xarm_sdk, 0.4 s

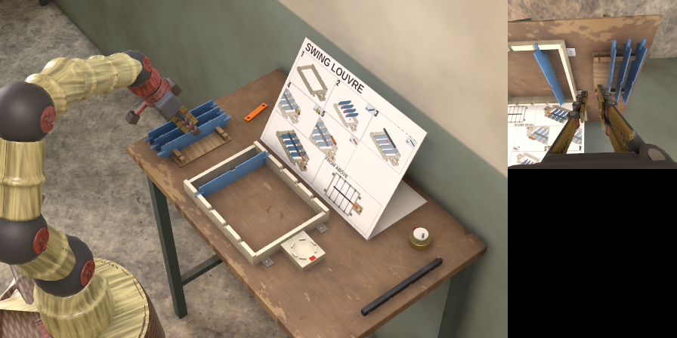R 450 278 126, 44 5 -90, -14 99 -1, 20. Base. Camera -43 -1093 1551, 29 61 -74, 88 -47 -4
arm.set_servo_cartesian([450.5, 278.5, 126.4, -179.1, 26.1, -171.8])
arm.set_gripper_position(129)
base.move(0.0, 0.0, 0.0)

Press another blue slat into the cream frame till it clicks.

arm.set_servo_cartesian([453.0, 331.6, 97.5, -180.2, 26.0, -172.3])
base.move(-0.2, -0.1, 0.0)
